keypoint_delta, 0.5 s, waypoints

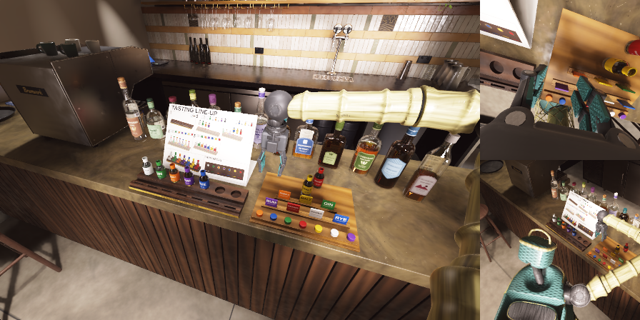R 114 461 589, -1 100 0, 95 1 -32, 56. Base. Head -16 36. Camera 615, 0 59 81, 100 0 0

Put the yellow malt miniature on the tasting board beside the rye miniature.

R651519505501500500501499500 B500500500
